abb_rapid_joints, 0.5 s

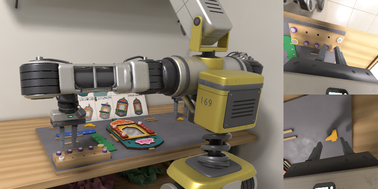R joints 95 47 -116 81 -83 68 32, 504 -298 62, 0 0 -100, 0 -100 0, 58. L joints 72 99 -89 130 82 -76 31, 270 389 91, 0 0 -100, 1 100 0, 28. Torso joints 432. Base. Camera -610 630 509, 83 -50 -25, -50 -86 7
T_ROB_R: MoveAbsJ [94.7,46.6,-116.0,81.3,-82.7,68.2,32.3], vmax, fine, tool0;
T_ROB_R: g_MoveTo 57.8;
T_ROB_L: MoveAbsJ [72.4,99.2,-89.1,129.8,81.5,-75.6,31.4], vmax, fine, tool0;
T_ROB_L: g_MoveTo 28.0;
Set_torso [431.8];
Set_base [0.0,0.0,0.0];

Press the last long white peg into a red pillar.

T_ROB_R: MoveAbsJ [94.7,46.6,-116.0,81.3,-82.8,68.2,32.3], vmax, fine, tool0;
T_ROB_L: MoveAbsJ [67.9,103.0,-93.7,126.9,78.2,-67.2,25.9], vmax, fine, tool0;
Set_base [0.2,-0.1,0.0];
